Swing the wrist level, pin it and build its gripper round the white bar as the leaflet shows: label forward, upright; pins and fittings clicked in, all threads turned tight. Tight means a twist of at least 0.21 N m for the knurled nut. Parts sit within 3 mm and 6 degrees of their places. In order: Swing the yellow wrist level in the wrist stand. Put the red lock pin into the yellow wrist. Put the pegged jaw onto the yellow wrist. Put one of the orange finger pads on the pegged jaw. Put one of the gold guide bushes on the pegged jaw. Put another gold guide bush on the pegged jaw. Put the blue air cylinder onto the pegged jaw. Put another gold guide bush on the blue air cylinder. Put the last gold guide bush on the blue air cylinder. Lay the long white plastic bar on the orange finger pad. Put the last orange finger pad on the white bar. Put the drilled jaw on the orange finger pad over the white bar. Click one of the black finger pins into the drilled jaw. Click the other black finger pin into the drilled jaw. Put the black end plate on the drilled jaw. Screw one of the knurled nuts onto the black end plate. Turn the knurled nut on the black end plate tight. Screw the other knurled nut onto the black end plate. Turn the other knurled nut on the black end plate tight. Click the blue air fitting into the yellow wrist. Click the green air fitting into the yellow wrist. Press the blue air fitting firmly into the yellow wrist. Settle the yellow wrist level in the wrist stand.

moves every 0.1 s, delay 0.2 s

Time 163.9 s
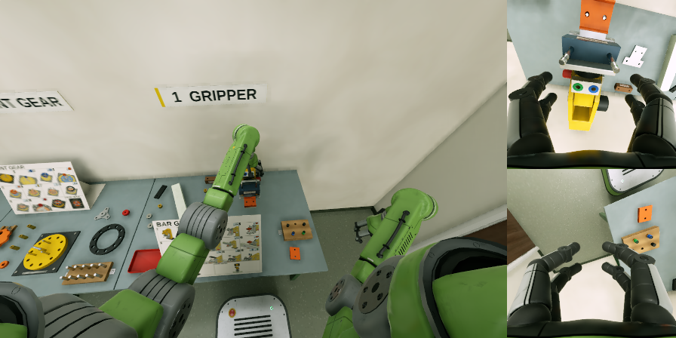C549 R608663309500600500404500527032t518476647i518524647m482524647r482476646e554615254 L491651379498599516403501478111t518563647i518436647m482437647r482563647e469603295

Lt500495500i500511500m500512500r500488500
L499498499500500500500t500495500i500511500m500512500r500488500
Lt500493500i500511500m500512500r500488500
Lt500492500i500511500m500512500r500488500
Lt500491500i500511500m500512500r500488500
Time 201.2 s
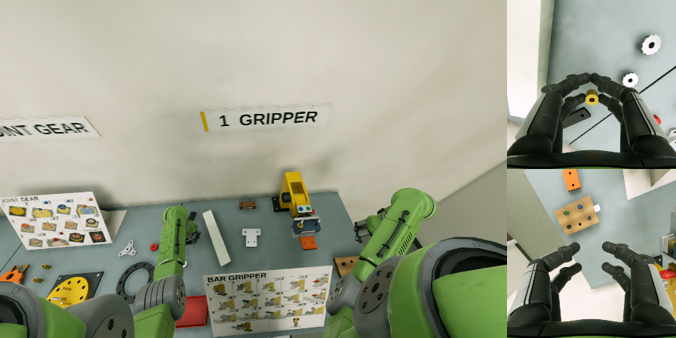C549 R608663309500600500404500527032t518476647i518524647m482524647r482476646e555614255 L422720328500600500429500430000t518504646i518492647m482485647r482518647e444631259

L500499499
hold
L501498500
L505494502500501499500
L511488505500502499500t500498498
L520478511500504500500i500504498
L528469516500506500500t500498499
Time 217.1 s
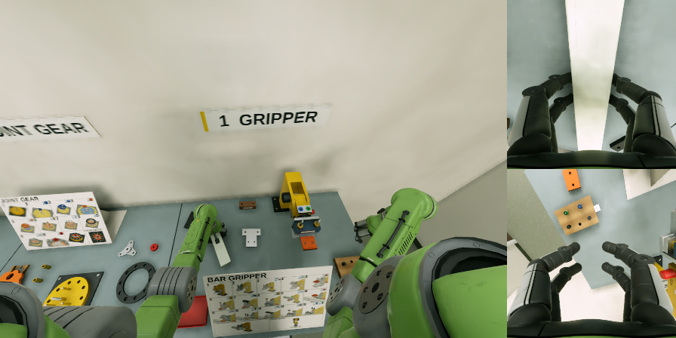C549 R608663309500600500404500527032t518476647i518524647m482524647r482476646e555614255 L450728334500600500411500454048t518532647i518468647m482468647r482532647e450630266

Lt500468487i500542480m500543480r500457480
Lt500470488i500540482m500541482r500460482
Lt500472490i500538484m500539484r500462484
Lt500473490i500537485m500538484r500463485
Li500536485
Lt500474491i500536486m500537485r500464486
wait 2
L500498499i500535486
L500494499
L500485499
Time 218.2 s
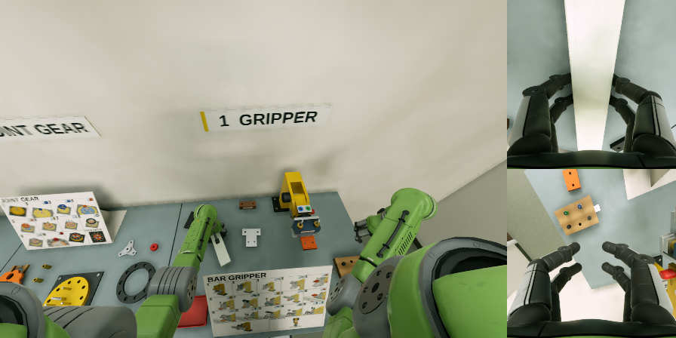C549 R608663309500600500404500527032t518476647i518524647m482524647r482476646e555614255 L450728334500600500411500454044t518530646i518470646m482470646r482530646e450630266

L500477500
L500474499
L500475499
L500481500
L499489500t500475491m500536485r500465486
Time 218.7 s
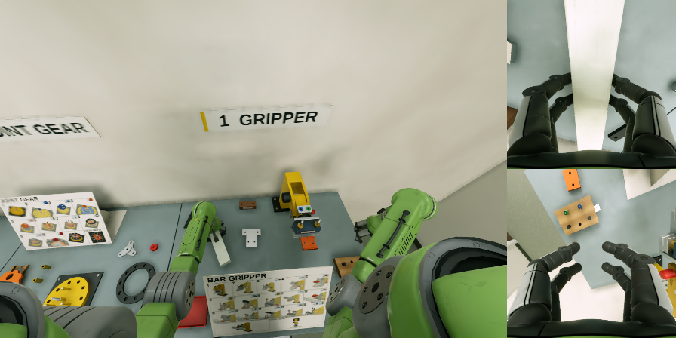C549 R608663309500600500404500527032t518476647i518524647m482524647r482476646e555614255 L450720334500600500411500454044t518530646i518470646m482470646r482530646e450628262

L499495500
hold
hold
hold
R498497504500499500500t500497500i500503500m500503500r500497500 L500497502501500498500
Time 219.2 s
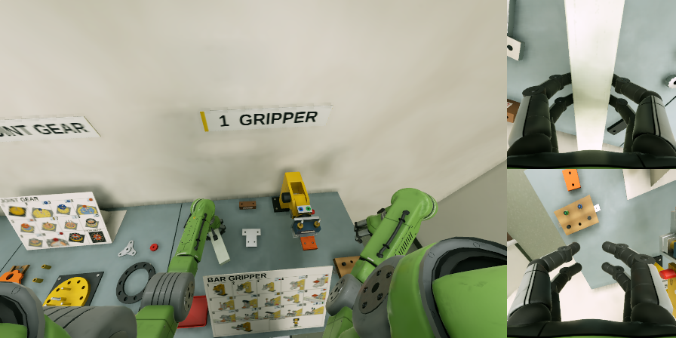C549 R608663309500600500404500527032t518476647i518524647m482524647r482476646e555614255 L450716334500600500411500454044t518530646i518470646m482470646r482530646e450626261

R496494513500498501500t500492500i500509500m500508500r500492500e507503509 L500497505503500495500e499499502
R494490527500497502500t500491500i500510500m500509500r500491500 L499495509504501491500e495501502
R491486537500496502500 L498493511505501487500e493502501
R487483544500495503500 L498486510507501485500e493500498
R483483545501495504500t500499500e514495532 L498481505508502484500e496498496
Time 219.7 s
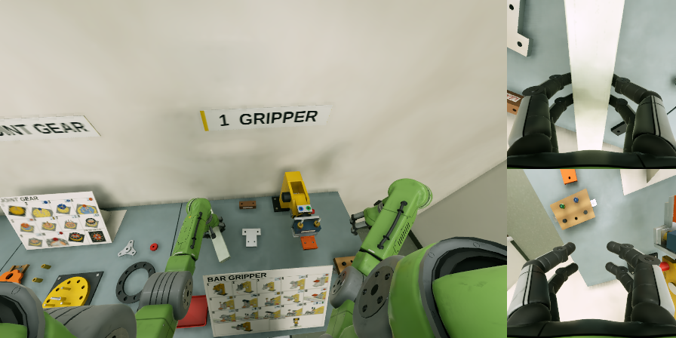C549 R606660318498600499403499523048t518468647i518532647m482532647r482468646e557614259 L450714337510599504411511455044t518530646i518470646m482470646r482530646e449626262

R479483544501495504500 L499478501508502483500
R474484541501494503500 L499476498507502483500
R468484537501494503500 L499474499508501483500
R462486533501494504500 L499475498507501483500
R457488528501493504500 L499475498507502483500
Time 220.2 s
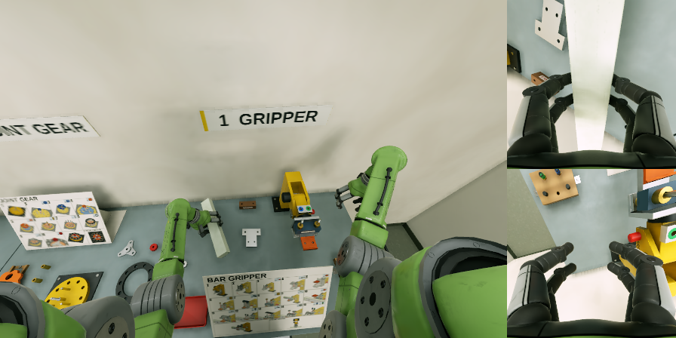C549 R595651341493600498401493514052t518466647i518534647m482534647r482467646e563608274 L450704339539591516418542461044t518530646i518470646m482470646r482530646e445625258

R454491523501493504500 L499475499507502484500
R451494517501494504500 L499476499507502484500
R449495511500495504500 L499476498507502483500t500474491i500536486m500537485r500464486
R448497505500495504500e486500503 L499475498508502483500e495498503
R448498502500494504500 L500475498508502483500
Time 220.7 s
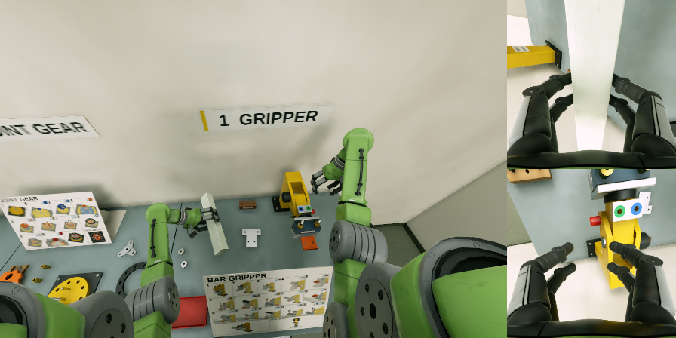C549 R571647354487599497401487502052t518466647i518534647m482534647r482466646e559602283 L451691339564572525434569471045t518530646i518470646m482470646r482530646e443624256

R448499501500494504500 L500476499507502483500
R448499501500495504500 L500476499507502483500
R447500500500495504500 L500478499507502484500
R447500500501495504500 L500481499506501487500
R448500500501495504500 L501489499504501491500
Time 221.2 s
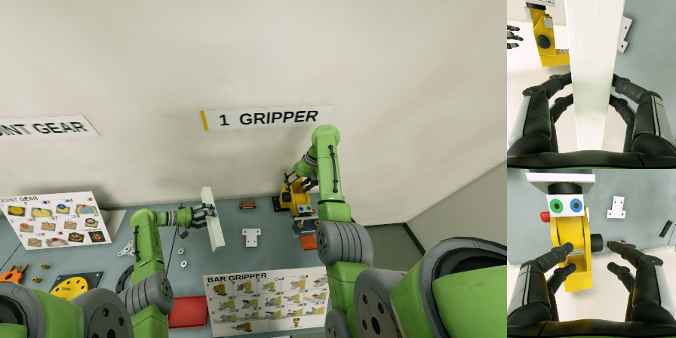C549 R543646356481598495402481492052t518466647i518534647m482534647r482466646e551601283 L452678339583545531458589484044t518530646i518470646m482470646r482530646e439623258

R449500498500495504500 L501496499502501495500
R450504493500494504500 L501501499
R451509488500494504500 L501503499
R455515480500494504500 L501502498
R461519473500494505500
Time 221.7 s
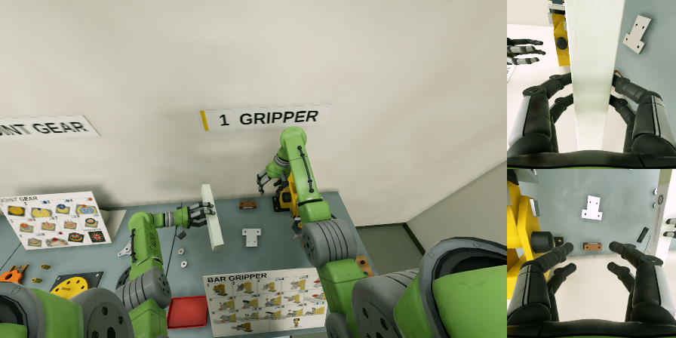C549 R515648355476597493405475482052t518466647i518534647m482534647r482466646e543601284 L452675339588534532468594489044t518530646i518470646m482470646r482530646e436623260

R469524466500495505500
R475526463500495504500
R479528462500495504500
R481527464500495504500
R485522471500496503500
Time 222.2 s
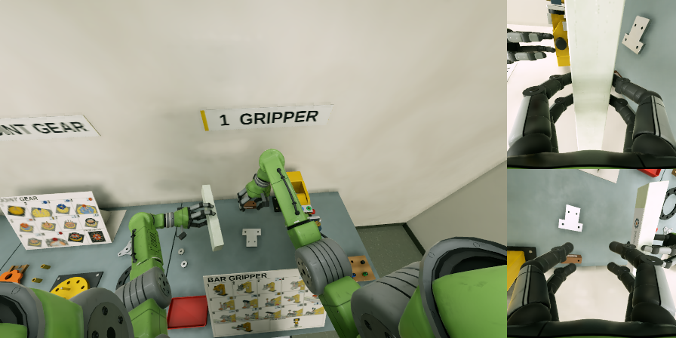C549 R496659339471595491409469473052t518466647i518534647m482534647r482466646e540609274 L452676339588534532468594489044t518530646i518470646m482470646r482530646e436623261

R490517479500497502500
R495513488
R499509495
R501504498
R501501499
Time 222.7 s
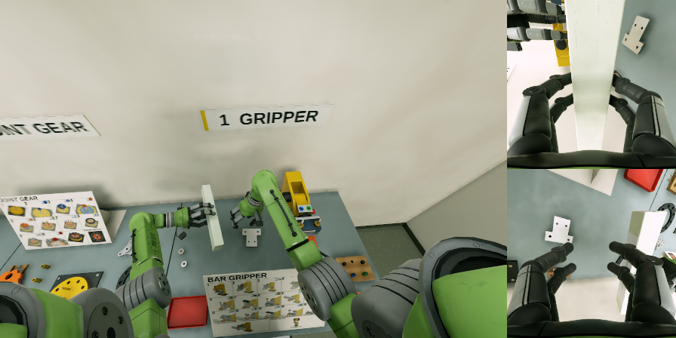C549 R490670328468594489411466468052t518466647i518534647m482534647r482466646e542615265 L452676340588534532468594489044t518530646i518470646m482470646r482530646e436623261

hold
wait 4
R502499499 L501498499
hold
hold
hold
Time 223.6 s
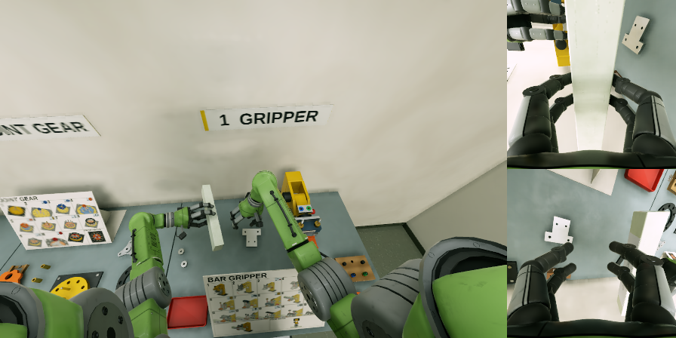C549 R490670328468594489411466468052t518466647i518534647m482534647r482466646e542616265 L452676339588534532468594489044t518530646i518470646m482470646r482530646e436623261

R495498497e498494502 Le499495502
R488496495e496493502
R478492492e493495503
R470490489499500501500e491497505
R464487489e488496506
